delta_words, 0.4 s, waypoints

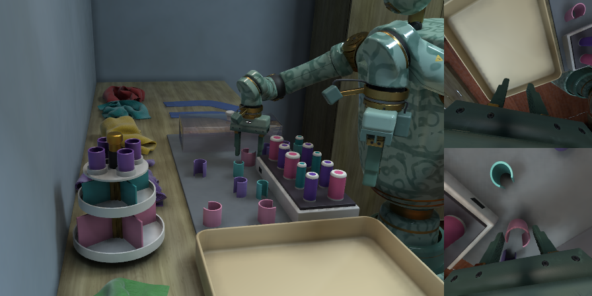R 99 507 1275, 0 100 0, -95 1 32, 58. L 268 310 702, 0 100 -1, 41 1 91, 37. Base. Camera 1331, 1 36 93, 100 -4 0

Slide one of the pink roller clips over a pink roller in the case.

R right 1 down 2 cw 1 close 26 L away 1 tipaway 0 B500500500
